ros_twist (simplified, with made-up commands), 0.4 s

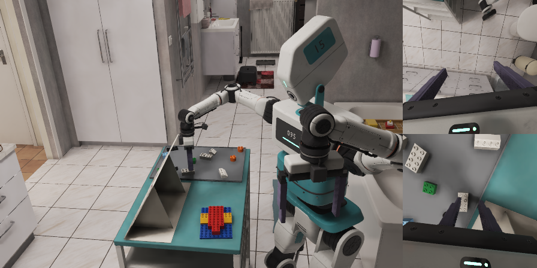R 370 -478 69, 0 1 -100, 36 93 0, 47. L 420 420 400, 0 0 -100, -94 34 0, 128. Base. Camera 972 1015 1016, -37 -82 -44, -90 43 -6

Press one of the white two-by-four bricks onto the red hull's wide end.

right_twist: {linear: {x: 0.009, y: -0.053, z: -0.035}, angular: {x: 0.02, y: -0.01, z: 0.14}}
right_gripper: {position: 0.047}
left_twist: {linear: {x: 0.000, y: 0.000, z: 0.000}, angular: {x: 0.00, y: 0.00, z: 0.00}}
left_gripper: {position: 0.128}
cmd_vel: {linear: {x: 0.000, y: 0.000}, angular: {z: 0.000}}
